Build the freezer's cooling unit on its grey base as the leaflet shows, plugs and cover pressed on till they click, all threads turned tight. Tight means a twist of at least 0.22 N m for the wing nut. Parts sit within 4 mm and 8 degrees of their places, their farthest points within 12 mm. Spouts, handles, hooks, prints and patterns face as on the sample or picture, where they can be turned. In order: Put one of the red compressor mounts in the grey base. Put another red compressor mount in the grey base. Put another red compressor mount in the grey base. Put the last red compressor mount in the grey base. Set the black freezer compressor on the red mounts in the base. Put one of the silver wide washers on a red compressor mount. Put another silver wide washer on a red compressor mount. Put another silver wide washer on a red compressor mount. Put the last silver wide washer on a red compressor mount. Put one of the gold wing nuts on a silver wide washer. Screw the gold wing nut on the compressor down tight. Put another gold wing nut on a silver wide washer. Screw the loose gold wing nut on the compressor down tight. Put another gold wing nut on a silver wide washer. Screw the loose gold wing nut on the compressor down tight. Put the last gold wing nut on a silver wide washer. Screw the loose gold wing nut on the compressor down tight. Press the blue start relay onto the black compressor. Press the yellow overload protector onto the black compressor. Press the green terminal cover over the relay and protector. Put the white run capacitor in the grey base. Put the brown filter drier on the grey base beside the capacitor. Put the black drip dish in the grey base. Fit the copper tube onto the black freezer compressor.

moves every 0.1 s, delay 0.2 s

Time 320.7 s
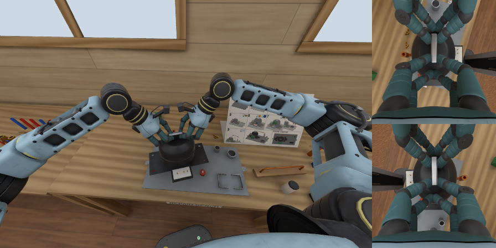C546 R499592325452587491482500598003t518492630i519511630m481503629r481494630e596556303 L482592322548587509518500402003t518509629i519490631m481494630r481503629e398564267

R503500492500516501500e507500494 L499500501500516498500e510501507
R503501494500510501500e505500496 L499501499500510499500
R502498496500505502500e503501497 Le503501502
Re502500498 Le501501500
Le499499499
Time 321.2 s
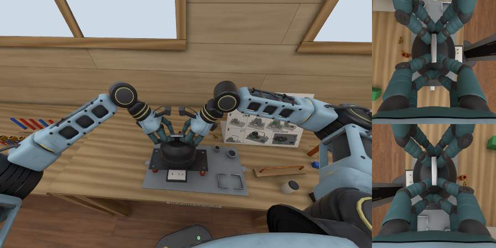C546 R500595322452587502505501600003t518492630i519511630m481503629r481494630e600555300 L482595324549587497494500400003t518509629i519490631m481494630r481503629e403565270

L497492496500500498500
hold
hold
hold
hold
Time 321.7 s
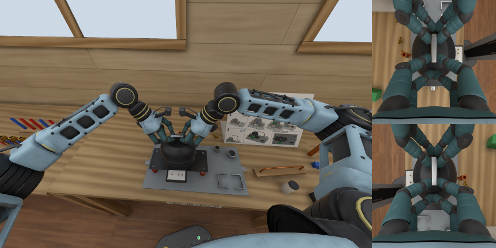C546 R500595322451587502506501600003t518492630i519511630m481503629r481494630e600556300 L482595324549587497494500400003t518509629i519490631m481494630r481503629e404565271

hold
hold
hold
hold
hold
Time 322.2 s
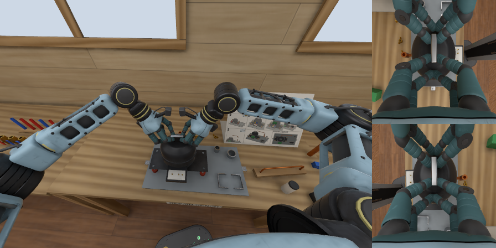C546 R500595322451587502506501600003t518492630i519511630m481503629r481494630e600556300 L482595324549587497494500400003t518509629i519490631m481494630r481503629e404565270

hold
R501493497 L497493496
R501494497501501501500 L497494495
R501495497 L497495495500501498500
R501495497 L497495496
R501495497501501502500 L496495496
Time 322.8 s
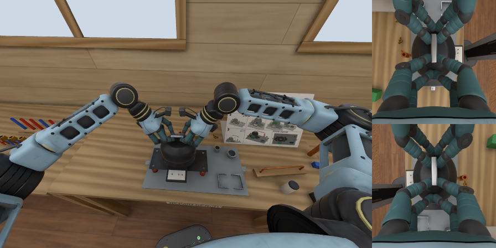C546 R500596322451587503507501600003t518492630i519511630m481503629r481494630e600556300 L482596324549587497494500400003t518509629i519490631m481494630r481503629e403566270

R501495497 L497495496
R501496497 L497495496500501499500
R501496497 L497495496
R501496497 L497496496
R501496498 L497496496e499500499
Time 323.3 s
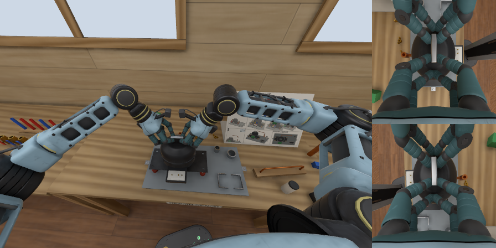C546 R499597322451587503508501600003t518492630i519511630m481503629r481494630e600556300 L482597324549587497492500400003t518509629i519490631m481494630r481503629e404566270

R501497498 L497497496e499500499
R501499498 L497498496e499503498
R502500498 L497499496e500503499
R502500497 L497500496e500503499
R502500497 L497500496e500503499
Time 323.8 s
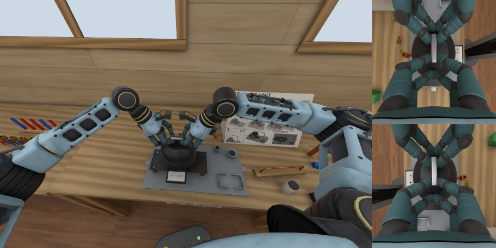C546 R499599322451587503508501600003t518492630i519511630m481503629r481494630e600557300 L482599324549587497492501400003t518509629i519490631m481494630r481503629e403567270

R501500498 L497500496e500503499
R501499498 L497499496e500503499
R501499499 L497499497e500501500
R501499499501501501500 L497499497e500501500
R502500499 L498499497e501502500
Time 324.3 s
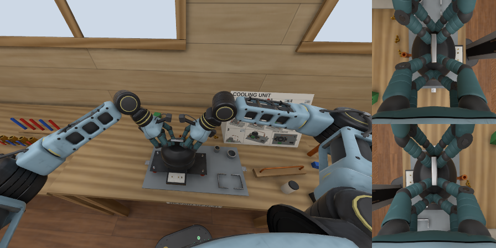C546 R499602322451587503508501600003t518492630i519511630m481503629r481494630e600558299 L482602324549587496492501400003t518509629i519490631m481494630r481503629e404569270

R502499499 L498499498e501501500
R502499499 L498498497e501501500
R501498499 L497498497e500500500
R501498499 Le500501500
R501492497500500500500 L497491496500500500500
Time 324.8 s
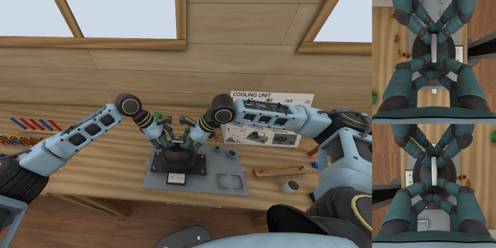C546 R499605323452587504508501600003t518492629i519511630m481503629r481494630e600559299 L482605324549587497492501400003t519509629i519490631m481494630r481503629e404570270

hold
L498491496500500499500
R501492497 L498492496
R501492496501500502500
hold
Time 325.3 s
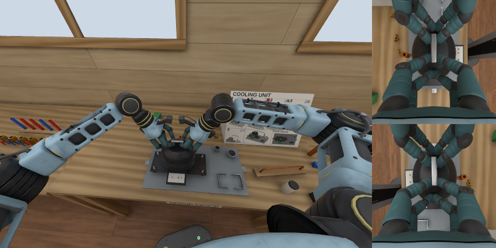C546 R499604323452588503508501600003t518492630i519511630m481503629r481494630e600558300 L482604324548588497492501400003t519509629i519490631m481494630r481503629e404569270

R500499498t500521488i500468479m500470478r500530478 L499499495499500498500t500480488i500532478m500530478r500472478
R499499498501500502500t500504498i500494497m500494497r500506497 L499499496t500496498i500506497m500506497r500495497
R500497498t500498500i500502500m500502500r500498500 L499498496t500502500i500498500m500498500r500502500
Rt500496500i500504500m500504500r500496500 L499497496t500504500i500497500m500496500r500503500
R500494499t500492500i500507500m500511500r500491500 L499495497t500509500i500493499m500490500r500511500
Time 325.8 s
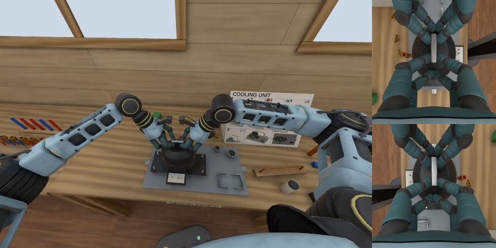C546 R499605323451587504508501600004t518491630i519511630m481504630r481493630e600559300 L482605325549587497492501400004t518509629i519489631m481494630r481504630e404570270

R500488499t500490501i500508500m500513501r500490501 L498488498t500509502i500493499m500490501r500512501
R508481500500501499500t500491501i500509500m500513501r500489501 L491481497500501500500t500509502i500491499m500488501r500514501
R527479502499503496500t500491501i500507500m500512501r500489501 L472478493500504501500t500510501i500490500m500487501r500515501
R548484507499506492500m500509500r500492500 L453481484500509504500t500508500m500489500
R563494514497511485500m500506500 L440489472501516506500
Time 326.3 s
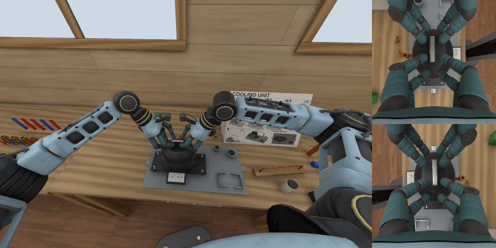C546 R501600324451587504509500600027t518480631i519522631m481518631r481481631e602557299 L480600325550587496491500400027t518521631i519478631m481481631r481518631e402568270

R570504521496515480500 L435498461502521509500t500503500
R572510526494517476500 L433504455503524510500e464493463
R573512529493518475500 L432505453503525510500e465492459
R573513529492518475500 L432505452503526510500e467490456
R573513528491518476500 L432505451504526510500
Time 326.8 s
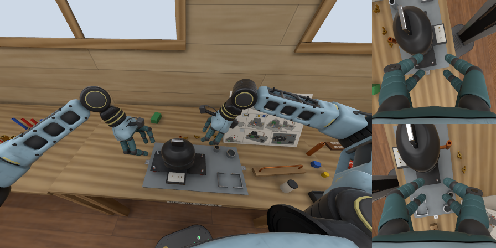C546 R525599331470595507524501597034t518475631i519525631m481525631r481475631e609554292 L458597314541591489470502405040t518528631i519472631m481472631r481527631e390566261

R572513527490517477500 L433505451505526510500
R568512525490516478500 L433505451505525509500
R559511522491514481500 L433506451506525509500
R547509518492511485500e492498511 L432506451506525508500
R534506512494508489500e493499508 L432506451507525508500
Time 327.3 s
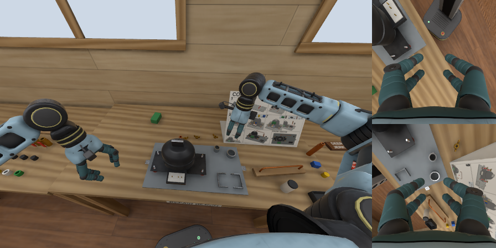C546 R559606344505600495550502587034t518475631i519525631m481525631r481475631e609555292 L426600292521597485435503424040t518528631i519472631m481472631r481528631e375561232

R522503507496505492500 L433505451507525507500
L435505452508525507500
L439505454508523506500
L446504460507520505500
L457503468506516503500e518482455
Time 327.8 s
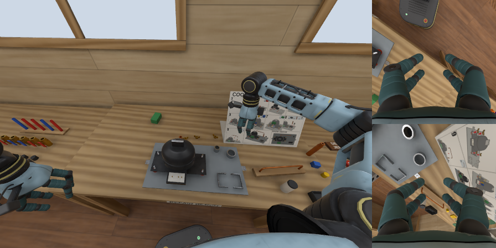C546 R571608349517598486558502581035t518475631i519525631m481525631r481475631e607555294 L401603275508599491414503450040t518528631i519472631m481472631r481528631e374552206

L470502478504511502500e514488469
L481501486503507502500e509496483
Le504498493
hold
hold
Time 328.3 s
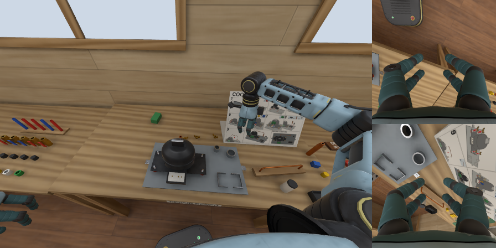C546 R571608349517598486558501581035t518475631i519525631m481525631r481475631e607555295 L383604263503600499404502471040t518528631i519472631m481472631r481528631e380544187

hold
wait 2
R501499500
L501499499
hold
hold
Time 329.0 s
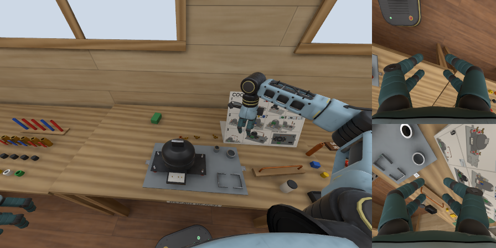C546 R571609349517598486558501581035t518475631i519525631m481525631r481475631e607555295 L382605262502600499404501472040t518528631i519472631m481472631r481528631e381544186

hold
R500499499 L501499499
R500495499 L501495499e500495501
R500488499e500489500 L500488499e500488501
R501480499e500481500 L500480499e500480501
R501473499e500475500 L500473499e499477501
R501468499e500473501 L501467499e499474501
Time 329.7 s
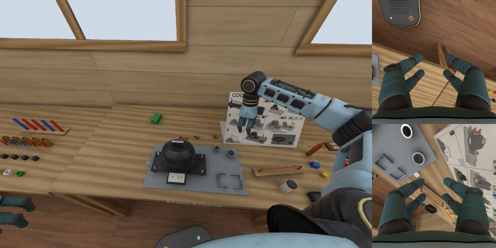C546 R571607349517598487558501581035t518475631i519525631m481525631r481475631e607554295 L382603262502600499404501472040t518528631i519472631m481472631r481528631e381543185

R500467499e499471501 L501467499e499472501
R500468499e499471501 L500468499e499471501
R500471499e500471500 L500471499e499471501
R500471499e500471500 L500471499e499471501
R501472499e500471500 L501472499e499471501
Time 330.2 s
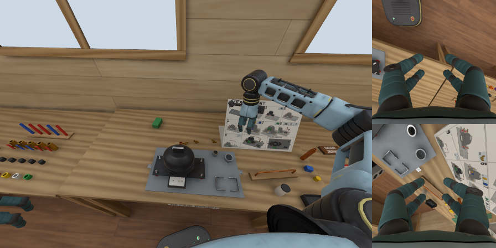C546 R571606349517598486558501581035t518475631i519525631m481525631r481475631e607556295 L382602262502600499404501472040t518528631i519472631m481472631r481528631e381545186

R501471499e500471500 L501471499e500471501
R501474499e500474500 L501474499e500474501
R500477499e500478500 L500477498e499478501
R500476499e500477500 L500476499e499478501
R500473499e500474500 L500474499e499475501
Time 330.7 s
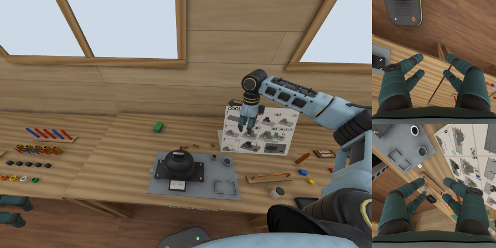C546 R571606349517598487558501581035t518475631i519525631m481525631r481475631e607555295 L382602262502600499404501472040t518528631i519472631m481472631r481528631e381544186

R500473499e500472500 L501473499e499472501
R500476499e500472500 L501477499e499471501
R501483499e500478500 L501483499e499478503
L500491499e499488502
Le500494500
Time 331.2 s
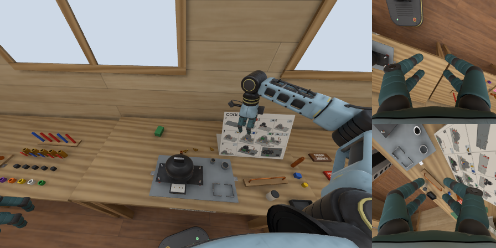C546 R571607349517598486558501581035t518475631i519525631m481525631r481475631e607556295 L382603262502600499404501472040t518528631i519472631m481472631r481528631e381545186

R500499499
hold
hold
hold
hold
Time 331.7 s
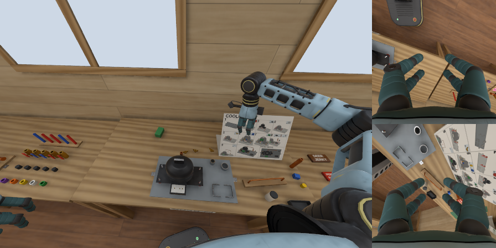C546 R571608349517598486558501581035t518475631i519525631m481525631r481475631e607554295 L382604262502600499404501472040t518528631i519472631m481472631r481528631e381543186

B502495502
B505486505
B508475509
B511465512
B514457515
R505501501 B517449518
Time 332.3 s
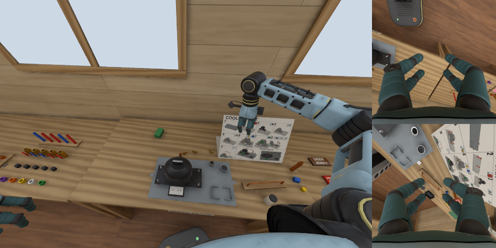C546 R572608350518597487558501581035t518475631i519525631m481525631r481475631e609555296 L383604263502600499404502472040t518528631i519472631m481472631r481528631e383543187

B519444520
B521439522
B521437523
B522436524
B522437523
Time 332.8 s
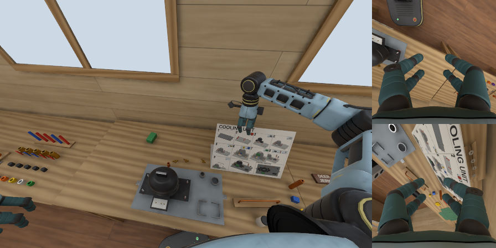C546 R571608350517598486558501581035t518475631i519525631m481525631r481475631e605555293 L382604262502600499404502472040t518528631i519472631m481472631r481528631e378543185

B521439522
B519443520
B517449518
L498500497 B514456516
B511465513
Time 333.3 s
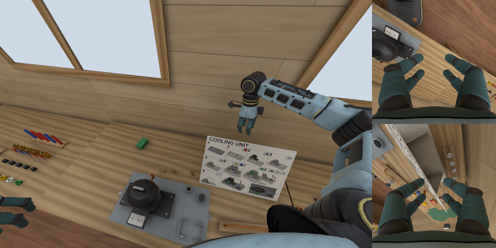C546 R571608349517598486558501581035t518475631i519525631m481525631r481475631e604554292 L382604262501600499404501472040t518528631i519472631m481472631r481528631e377543184

B508475509
B505485505
hold
hold
hold
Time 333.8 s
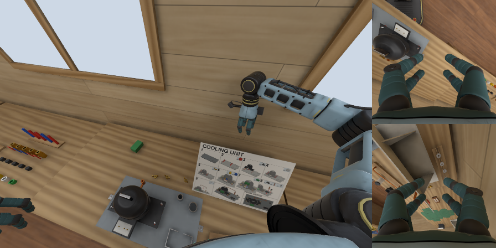C546 R570608349517598486558501581035t518475631i519525631m481525631r481475631e605554294 L382604261501600499404501472040t518528631i519472631m481472631r481528631e380543184

hold
hold
hold
R504508500
R504518498500500499500
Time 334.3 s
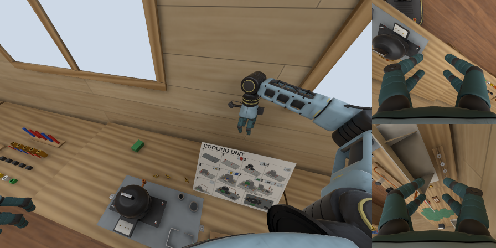C546 R571608349517598486558501581035t518475631i519525631m481525631r481475631e607554295 L382604262502600499404501472040t518528631i519472631m481472631r481528631e381543186

R507535497499500498500
R510551497499500498500
R513565498498500498500
R516573498499500497500
R517575498499500497500
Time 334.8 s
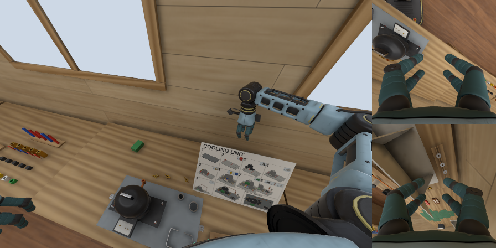C546 R574621349519597485558501581035t518475631i519525631m481525631r481475631e607557295 L382604262502600499404502472040t518528631i519472631m481472631r481528631e381543186

R516576498499500497500
R515574498499500497500e483522511
R515570497499499497500
R513561497500499497500
R511550498500499498500
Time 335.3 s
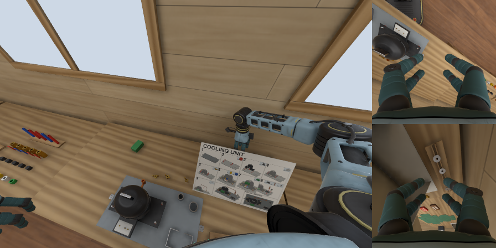C546 R580653349524595481559501581035t518475631i519525631m481525631r481475631e602566298 L382604262502600499404501472040t518528631i519472631m481472631r481528631e381543186

R507536499
R505523499
R503512499501500500500
hold
hold
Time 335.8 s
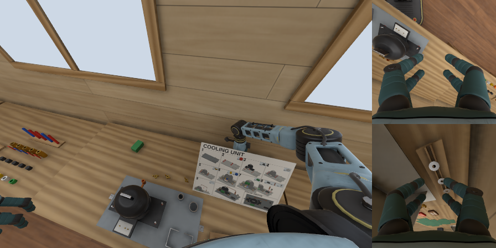C546 R584671348526595481558501582035t518475631i519525631m481525631r481475631e595575301 L382604262502600499404501472040t518528631i519472631m481472631r481528631e381543185

hold
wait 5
R500508499
R500517499
R499525499
R500528498
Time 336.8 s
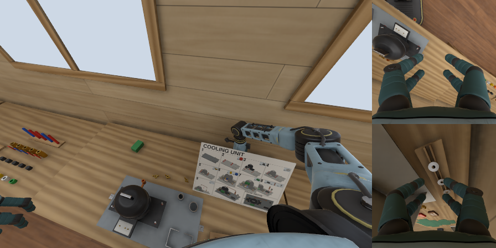C546 R584672348526595481558500581035t518475631i519525631m481525631r481475631e595576301 L382604262502600499404501472040t518528631i519472631m481472631r481528631e381543186

R499525499
R500520498
R500511499
hold
hold
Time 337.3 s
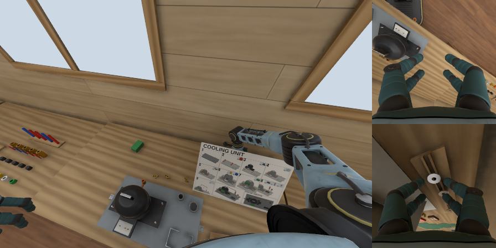C546 R584683348526595481558501581035t518475631i519525631m481525631r481475631e588583302 L382604262502600499404501472040t518528631i519472631m481472631r481528631e381543185

hold
Rt500505500i500496500m500495500r500505500
hold
Rt500505500i500496500
Rt500505500i500496500m500495500r500505500
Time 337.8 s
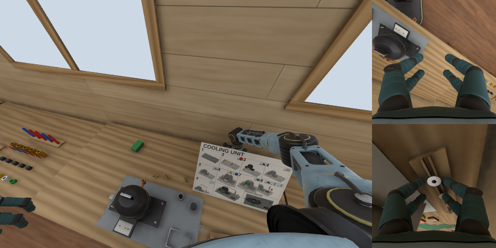C546 R584684348526595481558500581029t518478631i519523631m481522631r481478631e588583302 L382604262502600499404501472040t518528631i519472631m481472631r481528631e381543186

Rt500505500i500496500m500495500r500505500
Rt500505500i500496500
Rt501500500i500501500m500495500r500505500
Rm500495500r500504500
Rr500504500
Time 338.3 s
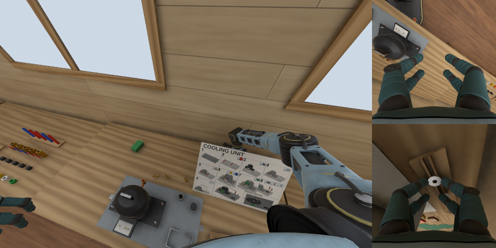C546 R584684348526595481558500582022t518483631i519521631m481517631r481483631e588583302 L382604262502600499404501472040t518528631i519472631m481472631r481528631e381543186

Rm500495500r500505500
Rt500506498i500491497m500493497r500507497
Rt500511496i500484495m500488494r500512494
Rt500509497i500487496m500491496r500508496
hold
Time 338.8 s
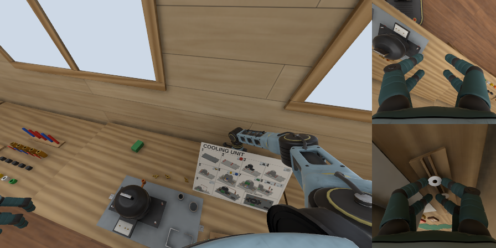C546 R584684348526595481558500582021t519484631i519520631m481509630r481491630e588583302 L382604262502600499404501472040t518528631i519472631m481472631r481528631e381543186

Ri500487496r500505498
Rm500495498
Rt500509498i500486496r500506498
Rt500509497m500494497r500506497
R500496499i500485495m500493497r500507497
R498488500t500510496
R486482502i500484494m500492496r500508496
R467479506i500483494
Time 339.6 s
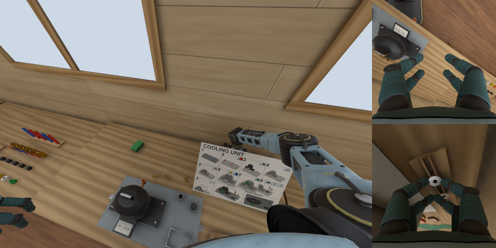C546 R584684348526595481558500582019t519485631i519520631m481506628r481494628e588583302 L382604262502600499404501472040t518528631i519472631m481472631r481528631e381543186

R447478510m500491496r500509496e480494515
R434477513t500510496i500482493
R428477514t500511496m500491495
R427477513i500481493m500490495r500510495
R427476511
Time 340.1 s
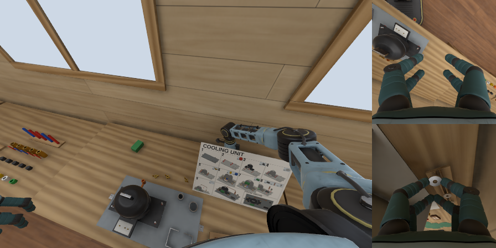C546 R568676351526595481558500582019t519485631i519520631m481506628r481494628e584580306 L382604262502600499404501472040t518528631i519472631m481472631r481528631e381543186

R427476507t500512495i500480492m500489494r500511494
R427475500500499500500e454495512
R428475491i500479492r500512494e458494510
R431475480i500478491m500488494e467493507
R436477468t500513495m500488493e476495504
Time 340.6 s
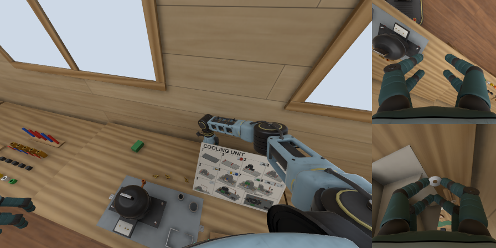C546 R537666356526595481558500582019t519485630i519520631m481505628r481494628e566580312 L382604262502600499404501472040t518528631i519472631m481472631r481528631e381543185

R443478456i500476490m500486493r500514493
R451480446t500515493i500474488m500484491r500516491
R458481440
R464483437
R470485441
